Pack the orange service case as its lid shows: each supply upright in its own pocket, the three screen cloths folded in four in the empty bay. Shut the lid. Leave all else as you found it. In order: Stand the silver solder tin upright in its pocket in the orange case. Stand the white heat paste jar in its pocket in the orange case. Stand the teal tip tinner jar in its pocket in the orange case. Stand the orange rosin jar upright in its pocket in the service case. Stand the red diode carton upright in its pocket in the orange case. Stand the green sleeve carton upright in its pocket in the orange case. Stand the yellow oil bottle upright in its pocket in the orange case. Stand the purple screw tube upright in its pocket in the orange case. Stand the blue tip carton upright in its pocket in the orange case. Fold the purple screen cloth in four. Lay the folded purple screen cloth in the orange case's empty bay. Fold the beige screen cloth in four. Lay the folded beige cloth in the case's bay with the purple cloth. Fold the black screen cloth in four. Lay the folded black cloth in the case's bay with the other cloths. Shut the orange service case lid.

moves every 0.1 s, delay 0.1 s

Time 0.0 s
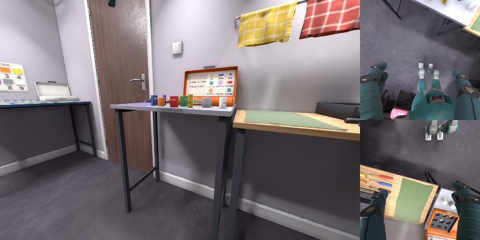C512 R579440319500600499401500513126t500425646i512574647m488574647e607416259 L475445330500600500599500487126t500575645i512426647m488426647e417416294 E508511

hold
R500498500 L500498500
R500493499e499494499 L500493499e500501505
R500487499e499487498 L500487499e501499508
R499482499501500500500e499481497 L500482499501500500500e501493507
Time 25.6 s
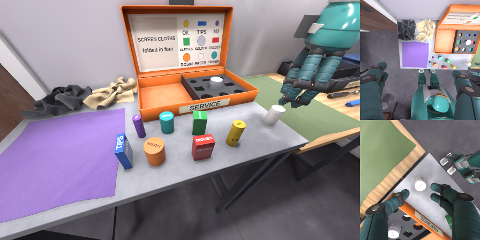C542 R561534311500600500459499409042t500470646i512529647m488529647e621444279 L438440310500600500596500528126t500575645i512426647m488426647e412415249 E485542

R500500500
R500502500
R499511500
R499520500
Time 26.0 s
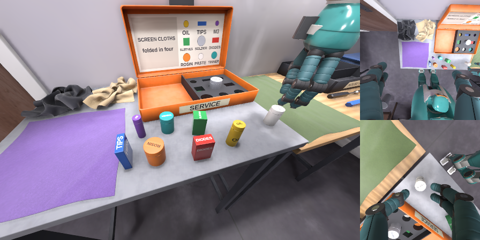C542 R561535311500600500459499409042t500470646i512529647m488529647e621445280 L439439309500600500596500528126t500575645i512426647m488426647e412415249 E485542

R500523500
R500520500e495505507
R500511499
R500503500
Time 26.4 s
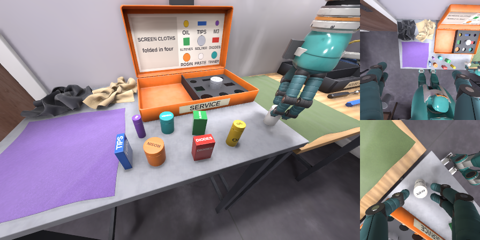C542 R561544310500600499459499409042t500470646i512529647m488529647e619448283 L439440309500600500596500528126t500575645i512426647m488426647e412415249 E485542

hold
hold
Rt500505500i500495500m500496500
Rt500506500m500495500
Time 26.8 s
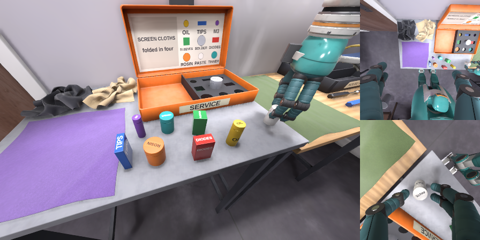C542 R561544310500600500459499409040t500471646i512528647m488528647e619447283 L439439309500600500596500528126t500575645i512426647m488426647e412415249 E485542

Rt500506500i500495500m500495500
Rt500506500i500495500m500495500
Rt500506500i500495500m500495500
Rt500506500i500495500m500495500
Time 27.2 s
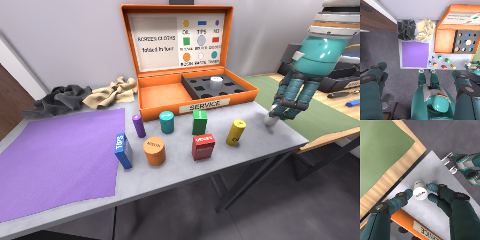C542 R561544310500600500459499409026t500479646i512522647m488522647e619447283 L439439309500600500596500528126t500575645i512426647m488426647e412415249 E485542

Rt500506500i500495500m500495500
Rt500501499i500499500m500495500
Rt500504498i500497499m500498499
Rt500508497i500494498m500496498
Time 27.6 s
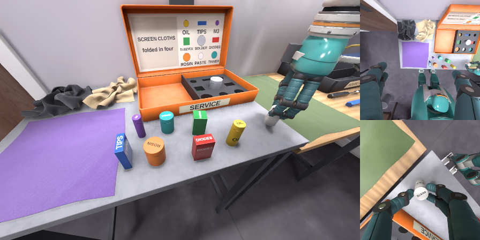C542 R561544310500600500459499409023t500480646i512520647m488519647e619447283 L439439309500600500596500528126t500575645i512426647m488426647e412415249 E485542

Rt500510497i500494498m500495498
Ri500494498
Ri500493498m500494498
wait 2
R500492500t500509497
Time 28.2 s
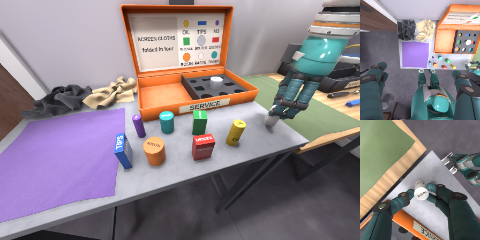C542 R561544310500600500459499409021t500482646i512520647m488519647e619447283 L439439309500600500596500528126t500575645i512426647m488426647e412415249 E485542

R500483500m500493498
R499473500
R499467501500501499500i500492498
R495469506500504500500
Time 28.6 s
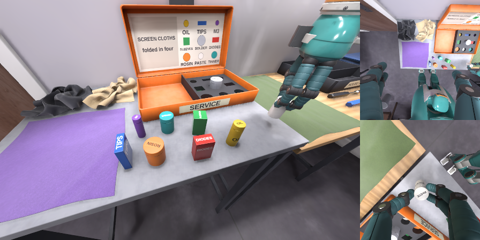C542 R560533311500600500458500409021t500482646i512520647m488519647e621443280 L439439309500600500596500528126t500575645i512426647m488426647e412415249 E485542

R489478512500508500500
R483488519500513500500
R479496523500516500500
R478499525500517500500
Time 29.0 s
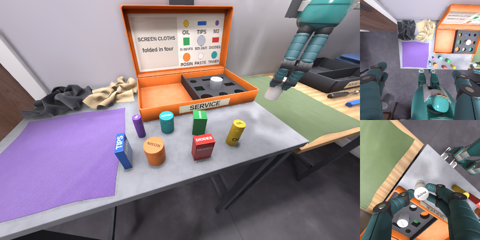C542 R554527318500600500443500418021t500482646i512520647m488519647e615442285 L438439309500600500596500528126t500575645i512426647m488426647e412415249 E485542

R478499525500517500500e475500520
R478500525500517500500e475500519
R478500525501517500500e475502518
R478502524500517500500e476505517
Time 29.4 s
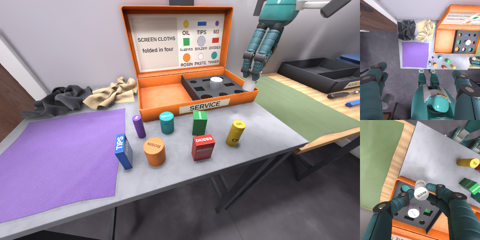C542 R544528328500600500424500435021t500482646i512520647m488519647e604444293 L439440309500600500596500528126t500575645i512426647m488426647e412415249 E485542

R479500525500517501500e476504515
R483505520500514501500
R488511514501510500500
R493516508501505500500
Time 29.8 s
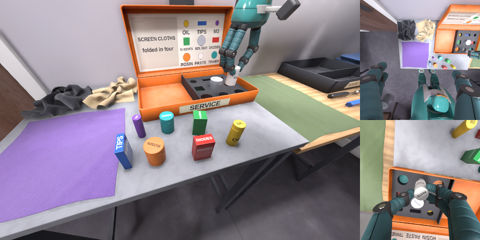C542 R537530337500600500412500452021t500482646i512520647m488519647e595446298 L439439309500600500596500528126t500575645i512426647m488426647e412415249 E485542

R497519504
R500517501500500500500
R500512499
R500506500
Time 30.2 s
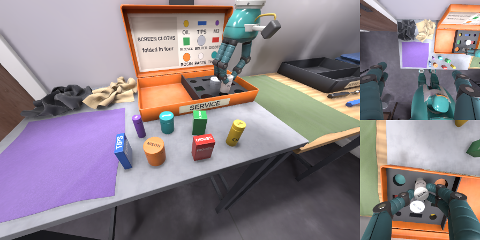C542 R536537338500600500412500453021t500482646i512520647m488519647e593449300 L439439309500600500596500528126t500575645i512426647m488426647e412415249 E485542

hold
hold
hold
R501501500499500501500
R502502500497500502500
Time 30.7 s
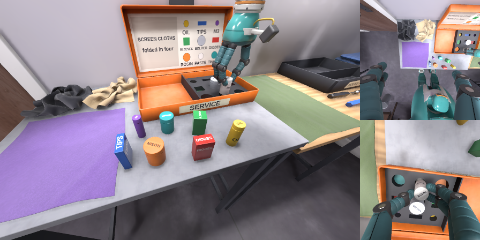C542 R536537338499600499412499453021t500482646i512520647m488519647e593450300 L438439309500600500596500528126t500575645i512426647m488426647e412415249 E485542

R502503500
R501503500
R500504500
R500506500
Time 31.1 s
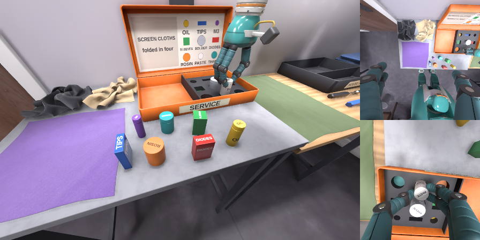C542 R536539338498600497412497453021t500482646i512520647m488519647e594451300 L438439309500600500596500528126t500575645i512426647m488426647e412415249 E485542

R500507500
R500507500
R500507500
R499507500
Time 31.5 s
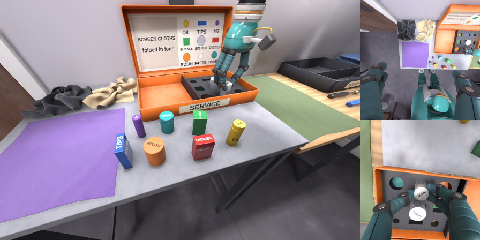C542 R536542338498600497412497453021t500482646i512520647m488519647e593453300 L439439309500600500596500528126t500575645i512426647m488426647e412415249 E485542

R499505500
hold
R501500500
hold
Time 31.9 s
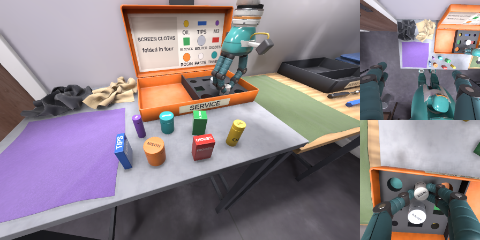C542 R536543338498600497412497453021t500482646i512520647m488519647e593453301 L439439309500600500596500528126t500575645i512426647m488426647e412415249 E485542

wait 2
Rt500504499i500496499m500496499
Rt500499500i500499500m500499500
Rt500499500i500502500m500502500
Rt500498500i500503500m500503500
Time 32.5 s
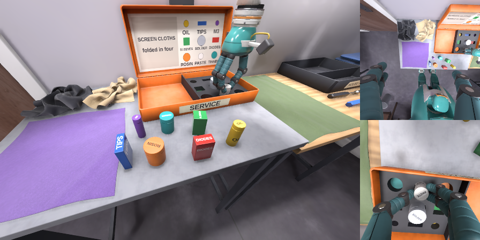C542 R536543338498600497412497453023t500480646i512520647m488520647e593453300 L439439309500600500596500528126t500575645i512426647m488426647e412415249 E485542

Rt500497500i500504500m500504500
hold
hold
Rt500498500i500499500m500499500
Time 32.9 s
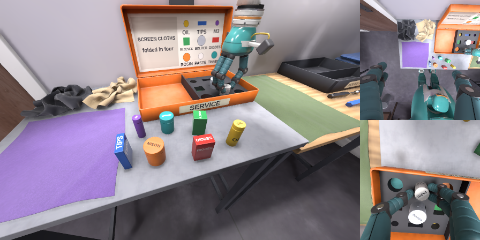C542 R536543338498600497412497453030t500477646i512524647m488523647e593453300 L439439309500600500596500528126t500575645i512426647m488426647e412415249 E485542

Rm500499500
hold
hold
Rt500500499i500500499
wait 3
R500494500
R500488500
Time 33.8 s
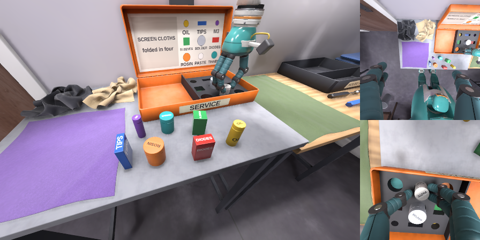C542 R536542338498600497412497453030t500476645i512523646m488523647e593453300 L439439309500600500596500528126t500575645i512426647m488426647e412415249 E485542

R500481500
R499479499
R499485499
R500495500
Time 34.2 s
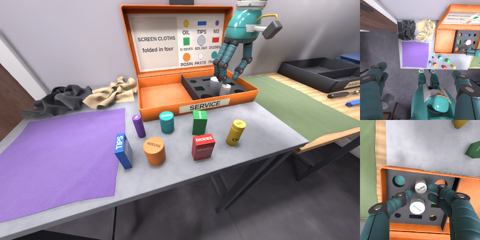C542 R536535338498600498412497453030t500476645i512523646m488523647e594449299 L439439309500600500596500528126t500575645i512426647m488426647e412415249 E485542

hold
hold
hold
hold
R495490496500499500500t500492500i500508500m500508500
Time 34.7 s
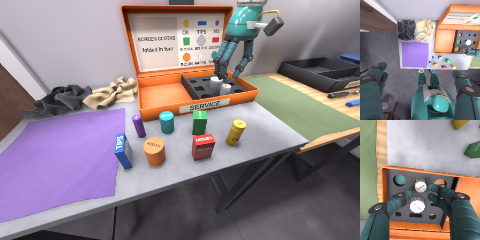C542 R536535338498600497412497453030t500476645i512523646m488523647e594449299 L439439309500600500596500528126t500575645i512426647m488426647e412415249 E485542

R488482491500496499500
R478484483501492499500
R470492477501489500500
R467496475500488500500e482494505
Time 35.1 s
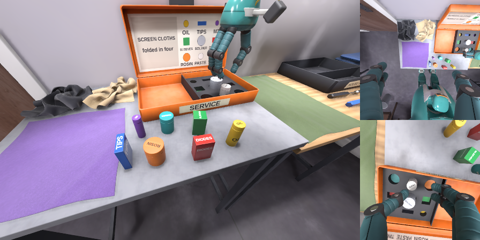C542 R528529331499600498417498444045t500468645i512531646m488530647e591446300 L438439309500600500596500528126t500575645i512426647m488426647e412415249 E485542

R466497475500487500500e479494506
R467498474500488500500
R467500474500488500500
R467498475501488500500
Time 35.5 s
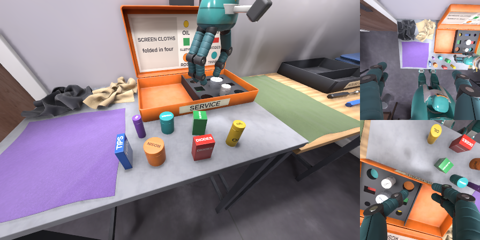C542 R514528320500600498429499430046t500468645i512531646m488531647e582445303 L439440309500600500596500528126t500575645i512426647m488426647e412415249 E485542

R467498475501488500500
R467498474500488500500
R468499474500488500500
R469504476501488500500
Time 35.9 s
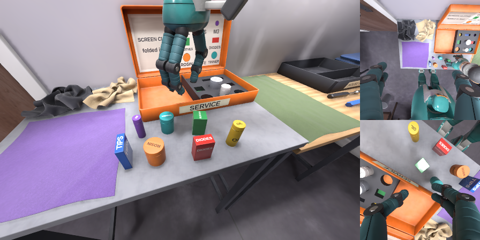C542 R499527308500600499443500418046t500468645i512531646m488531647e570445304 L439440309500600500596500528126t500575645i512426647m488426647e412415249 E485542

R473510480501490500500
R483515488500494500500
R495518496e492507502
R500512500
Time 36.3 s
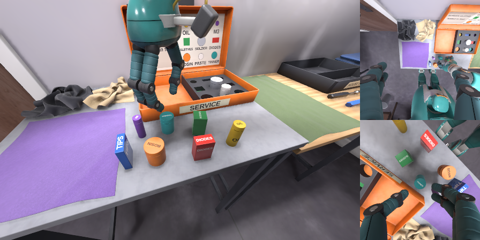C542 R492533303501600500451500413046t500468645i512531646m488531647e561448305 L439440309500600500596500528126t500575645i512426647m488426647e412415249 E485542

R500504500
R500500500
hold
hold
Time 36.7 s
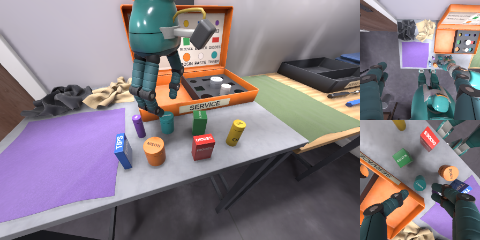C542 R492534302500600500451500413046t500468645i512531646m488531647e561448305 L438439309500600500596500528126t500575645i512426647m488426647e412415249 E485542

hold
R500511500
R500521501
R500524500
R500520501
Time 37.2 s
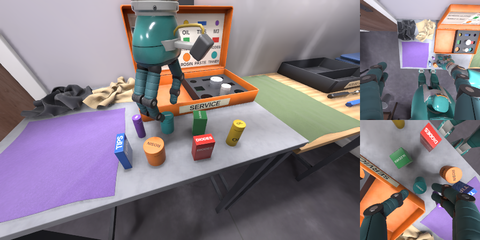C542 R492540303500600500451500413046t500468645i512531646m488531647e560452306 L439439309500600500596500528126t500575645i512426647m488426647e412415249 E485542

R501512500
R500504500
hold
R500500500
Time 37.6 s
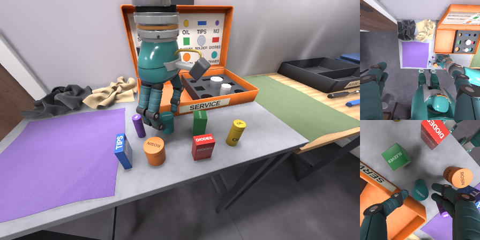C542 R492544303500600500451500413046t500468645i512531646m488531647e560454306 L439439309500600500596500528126t500575645i512426647m488426647e412415249 E485542

Rt500504500i500496500m500495500
hold
Rt500505500i500495500m500495500
Rt500505500i500495500m500495500
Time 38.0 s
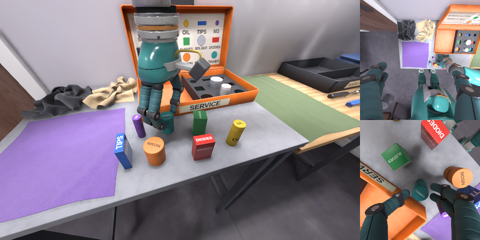C542 R492544303500600500451500413038t500472645i512527646m488526647e560454306 L439439309500600500596500528126t500575645i512426647m488426647e412415249 E485542

Rt500504500i500496500m500495500
Rt500504500i500496500m500495500
Rt500504500i500496500m500495500
Rt500504500i500496500m500494500
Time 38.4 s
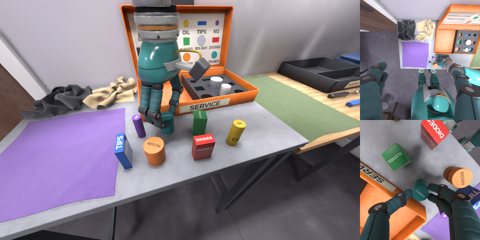C542 R492544303500600500451500413029t500476645i512523646m488522647e560454306 L439439309500600500596500528126t500575645i512426647m488426647e412415249 E485542

Rt500499500i500496500m500500499
Rt500502499i500499500m500498499
Rt500506498i500498499m500495498
Rt500509497i500496498m500493498
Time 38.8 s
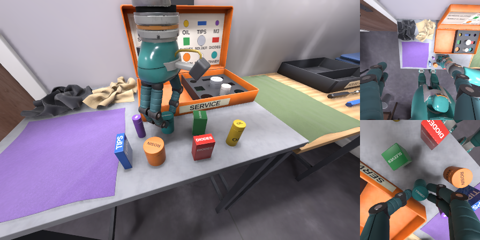C542 R492544303500600500451500413027t500477645i512521647m488521647e560454306 L439439309500600500596500528126t500575645i512426647m488426647e412415249 E485542

Rt500507499i500497499m500495499
Rt500506499i500496499m500495499
hold
hold
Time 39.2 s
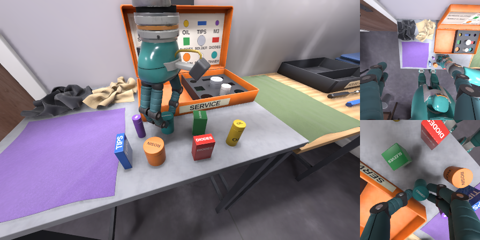C542 R492544303500600500451500413026t500478645i512521646m488521647e560454306 L439439309500600500596500528126t500575645i512426647m488426647e412415249 E485542

R500492500
R500482500
R500470500
R502464500
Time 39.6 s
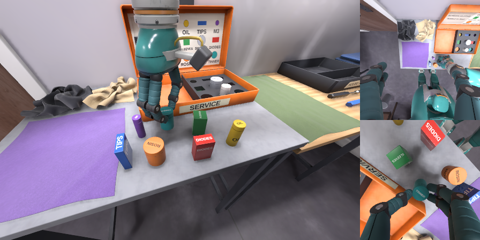C542 R492537303500600500451500413026t500478646i512521646m488521647e561450306 L439439309500600500596500528126t500575645i512426647m488426647e412415249 E485542

R508465505500501500500
R517473511500502500500
R526485517500503500500
R532495521500504500500
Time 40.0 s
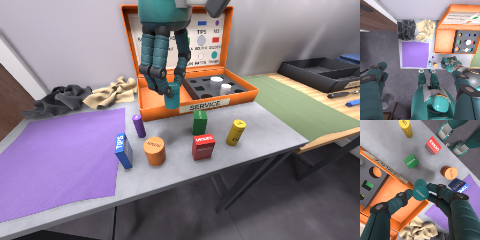C542 R499525307500600501449500414026t500478646i512521646m488521647e570443304 L439439309500600500596500528126t500575645i512426647m488426647e412415249 E485542

R534500522499505500500e529497495
R534500522500505500500
R532499522500504500500
R533500522500504499500
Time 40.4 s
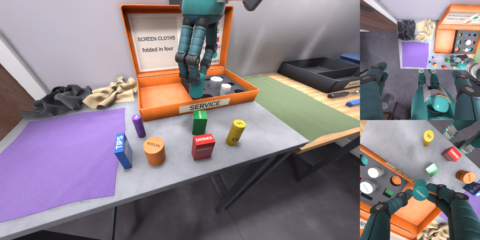C542 R513525317499600500443500418026t500478646i512521646m488521647e582443302 L438439309500600500596500528126t500575645i512426647m488426647e412415249 E485542

R534500523500504499500
R534500522500504500500
R534500522500504500500
R533500522501504500500
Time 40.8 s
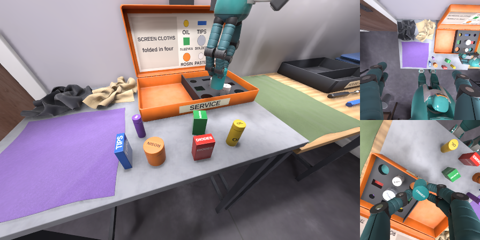C542 R528525327500600500438500421026t500478646i512521646m488521647e593444299 L439439309500600500596500528126t500575645i512426647m488426647e412415249 E485542

R533500522501505500500
R533500522500505500500
R534500522500504499500
R533502521500504499500e511500494
